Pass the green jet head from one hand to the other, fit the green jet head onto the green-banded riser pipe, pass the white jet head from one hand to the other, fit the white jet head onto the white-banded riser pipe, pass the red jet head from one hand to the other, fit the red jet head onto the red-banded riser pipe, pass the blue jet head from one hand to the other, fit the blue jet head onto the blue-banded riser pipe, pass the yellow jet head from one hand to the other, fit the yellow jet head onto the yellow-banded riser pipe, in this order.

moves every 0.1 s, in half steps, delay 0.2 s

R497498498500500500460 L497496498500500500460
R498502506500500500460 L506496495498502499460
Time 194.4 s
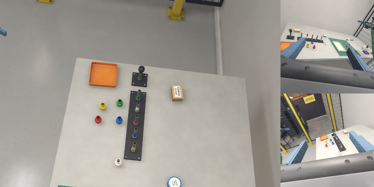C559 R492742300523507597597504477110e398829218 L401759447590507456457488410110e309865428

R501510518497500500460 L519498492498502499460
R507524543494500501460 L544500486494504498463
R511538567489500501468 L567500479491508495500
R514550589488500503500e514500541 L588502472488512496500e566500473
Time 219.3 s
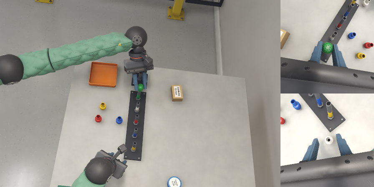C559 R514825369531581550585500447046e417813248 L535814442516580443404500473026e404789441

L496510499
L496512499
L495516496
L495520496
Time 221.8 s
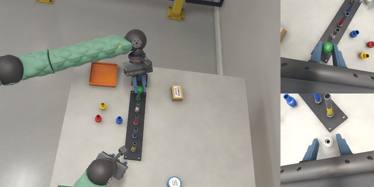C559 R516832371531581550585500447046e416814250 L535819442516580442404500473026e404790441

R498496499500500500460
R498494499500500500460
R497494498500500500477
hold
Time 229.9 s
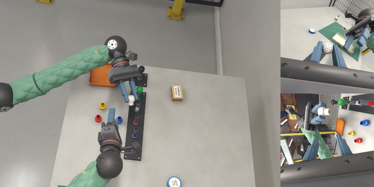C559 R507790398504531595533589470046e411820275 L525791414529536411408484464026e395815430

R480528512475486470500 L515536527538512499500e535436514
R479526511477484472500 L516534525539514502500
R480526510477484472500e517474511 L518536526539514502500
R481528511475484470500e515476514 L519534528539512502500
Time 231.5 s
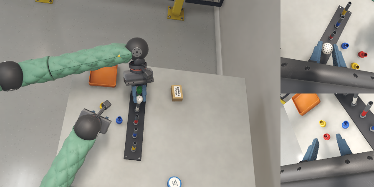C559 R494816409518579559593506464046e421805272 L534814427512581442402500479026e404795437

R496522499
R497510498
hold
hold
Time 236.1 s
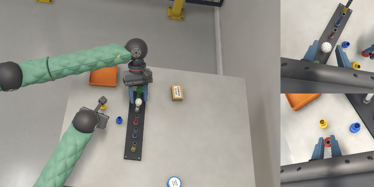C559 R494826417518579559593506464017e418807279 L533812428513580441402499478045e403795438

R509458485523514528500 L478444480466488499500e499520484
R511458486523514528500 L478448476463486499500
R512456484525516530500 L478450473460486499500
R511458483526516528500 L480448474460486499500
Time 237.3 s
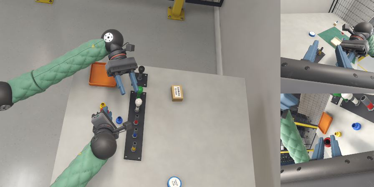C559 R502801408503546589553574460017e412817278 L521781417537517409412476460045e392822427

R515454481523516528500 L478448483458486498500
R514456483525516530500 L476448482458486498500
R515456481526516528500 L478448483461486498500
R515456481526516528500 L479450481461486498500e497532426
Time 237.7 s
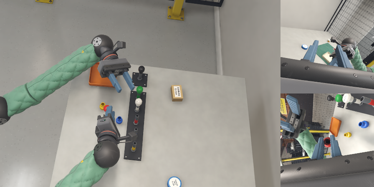C559 R506793405506531595532590469017e409821280 L517771414546491412415466459045e388831415

R516456479523516528500 L478464473466488499500e495532422
R516456479523516528500 L480480464473492499500
R516456479525516530500 L484496462484494498500
R518456481526516528500 L489504469491498498500
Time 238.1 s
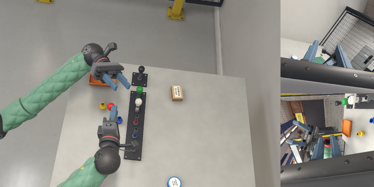C559 R510785401512516598509598483017e406824282 L513764409553471420419457461045e385839400

R518456481526516528500 L493506479
R516456479525516530500e485508529 L495502491500500500500
R516458479523516528500 L497496498
R515462481522514524500
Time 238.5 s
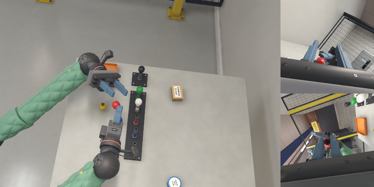C559 R514776397521502598487599501017e403827285 L512766405554468422419456462045e383842396

R511470483518510519500
R507478488511508511500
R503488492505504506500
hold
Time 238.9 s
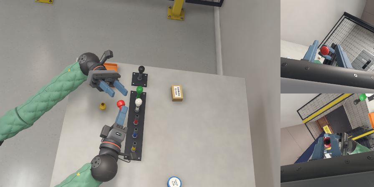C559 R516771394529494596474596514017e400829288 L512766405554468422419456461045e383842396

hold
hold
L500496490
L502498484
L505502474
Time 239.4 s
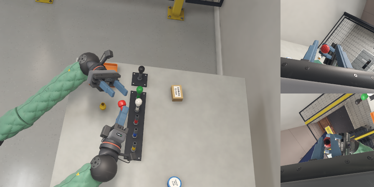C559 R517770394529493595473595515017e400829288 L512766405554468422419456461045e383842396

L509506469501500498500
L510506465e510494480
L507504468e512494481
L504500475e510494487
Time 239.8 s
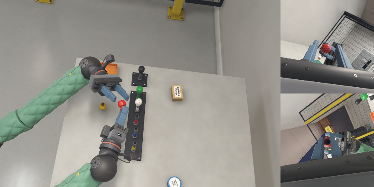C559 R517770394529493595473595515017e400829288 L514767400554468422418457461045e384842393

L502500484502500501500e508494496
hold
hold
hold
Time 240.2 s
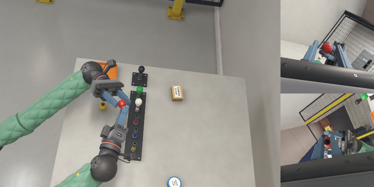C559 R517770394529493595473595515017e400829288 L515768396554469422419457461045e384842390

L497496498500500500460
L497496498500500500460
L497496498500500500460
L498496496501500498490
R497496498500500500529 L497496498501500498490
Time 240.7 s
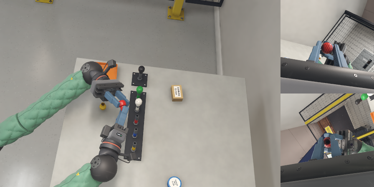C559 R517770394529493595473595515017e400829288 L515768396554469422419456461026e384842390

L497496498500500500490
L498494499500500500490
hold
hold
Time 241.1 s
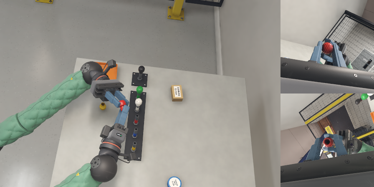C559 R517770394529493595473595515046e400829288 L515768396554469422419457461026e384842390

hold
R501496493 L496496502
R502498484 L493494509
R505502474 L492496517506502499500
R508506463 L496502522511504499500
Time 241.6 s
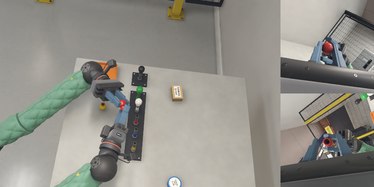C559 R517770394529493595473595515046e400829287 L515768397554469422419457461026e384842391

R509506462 L501512521520508500500
R507504468 L507524513529512502500
R504502478 L513532510536514500500
L516538505538514499500e528454565
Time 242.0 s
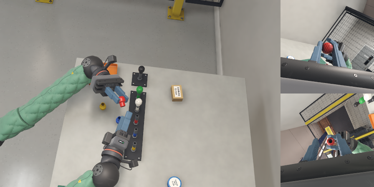C559 R519772387529493595473595515046e401830283 L515770401551477417417461460026e385839401

L516538505540516501500e530450559
L515538504539516502500e530448556
L514536505538514499500
L515536507538514499500
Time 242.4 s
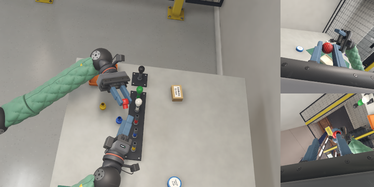C559 R520773386529493595473595515046e401830283 L519778403541500409413471461026e390831414

L515536507538514499500
L515536507538514499500
L515538507540514501500
L515536509539514502500e535436527
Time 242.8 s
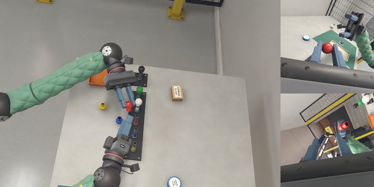C559 R520773386529493595473595515046e401830283 L522787404532524408409481464026e393822424

L515536509539516502500e536436518
L515536509538516499500
L516534512538514499500
R497494498 L516534512538514499500
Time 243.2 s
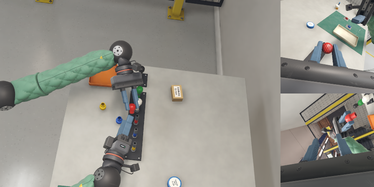C559 R520773386529493595473595515046e400830283 L526795407521549415405490470026e398811429

L516536512538514499500
L516534512538514499500
L514534511533512500500
L510538510526510500500
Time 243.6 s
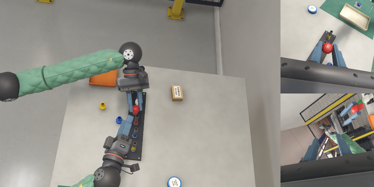C559 R520773386529493595473595515046e401830283 L530804409513570430402497478026e403802433

L506538505518508499500
L502528501e516486482
L500514497e515490481
L497504498e514490483
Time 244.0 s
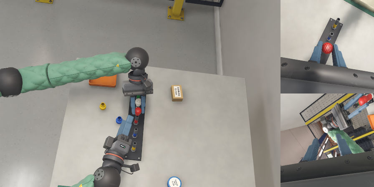C559 R520773386529493595473595515046e401830283 L532812412509581441401500485026e404798433

hold
hold
L498496496
hold
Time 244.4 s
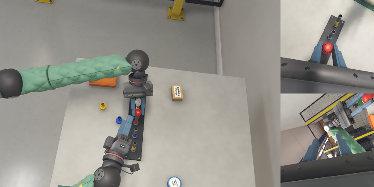C559 R520773386529493595473595515046e400830283 L532814412509581442401500485026e404799432

hold
hold
L498496496
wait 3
L497498500503500500500
L497502500504500501500
L496506499
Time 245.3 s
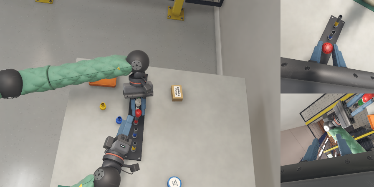C559 R520773386529493595473595515046e400830283 L533814412509581442401500485026e404799432

L496508499503500502500
L496510499
L498510499
L497516498
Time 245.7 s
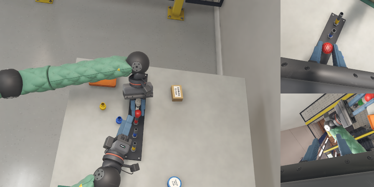C559 R520773386529493595473595515046e400830283 L532816412508582444401499485026e404799432

L497522498
L497522498
L497520498
L497520498
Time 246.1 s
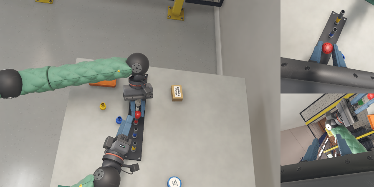C559 R519772386529493595473595515046e400830283 L532818412508582443401500485026e404800432

hold
L497508498
L497502498
L497498498
L497494498
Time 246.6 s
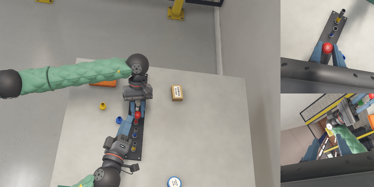C559 R520773386529493595473595515046e401830283 L532819412508582443401499485026e404800432

hold
hold
L497500498
L497506498
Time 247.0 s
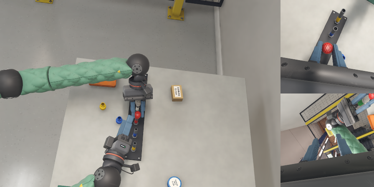C559 R520773386529493595473595515046e401830283 L532819412508582444401499485026e404800432

L497508498
L497508498500500500520
hold
hold
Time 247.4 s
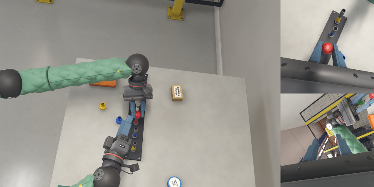C559 R519773386529493595473595515046e400830283 L532819412508582443401500485026e404800432

hold
hold
hold
hold
hold
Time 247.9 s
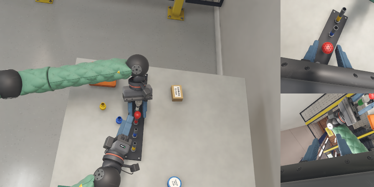C559 R520773386529493595473595515046e401830283 L533821412508582443401499485046e404800432

hold
L497482500
L498470503
L495454509500496500500
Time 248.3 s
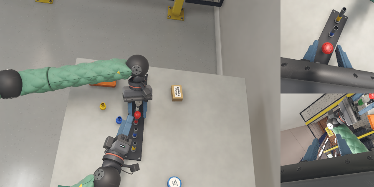C559 R519773386529493595473595515046e400830283 L532820412508582444401499485046e403800432

L490448510500492500500e510484497
L484456508500484500500
L479474501500474500500
L474494500500466500500
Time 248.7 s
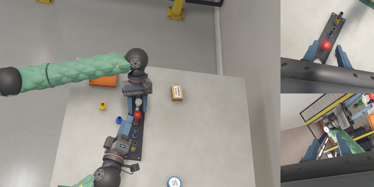C559 R520773386529493595473595515046e401830283 L531811414511582444402499479046e402800434

L472504501500460500500
L472512501500460500500e462554503
L472514501500460500500e463552499
L471518498500458500500e461552498
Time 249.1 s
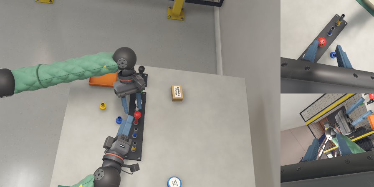C559 R520773386529493595473595515046e401830283 L526812415525582449411499455046e393811438

R498496496 L470522499500458500500e458550498
L468528498500460500500
L469532501500460500500
L470532502501462498500
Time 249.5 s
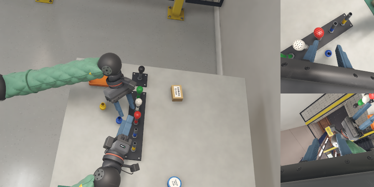C559 R520773385529493595473595515046e401830282 L520817415539582459428499431046e383823439

L473528502501464498500
L479520501500472500500e478530486
L486512499500482500500
hold
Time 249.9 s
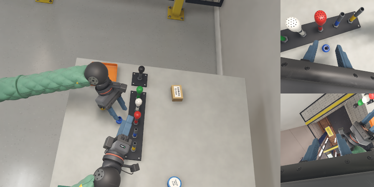C559 R520773386529493595473595515046e401830282 L515823416548582470447500415046e374831439

hold
hold
hold
L500504497
R497496498 L501516496
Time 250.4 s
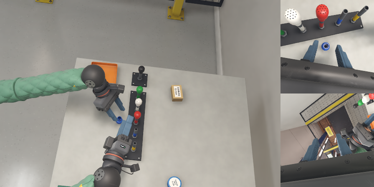C559 R520773386529493595473595515046e401830283 L514824416549582472450500413046e373833438

L505528494
L508532493
L505526494
L502516494
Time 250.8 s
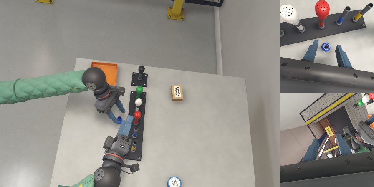C559 R520773386529493595473595515046e401830283 L516830415549582472450500413046e372834437

hold
hold
hold
L498496499500500500460
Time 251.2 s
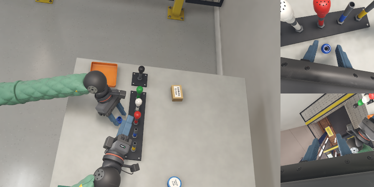C559 R520773386529493595473595515046e401830283 L516832415549582472450500413046e372834437

L498496499500500500460
L498496499500500500460
L497496498500500500460
hold
hold
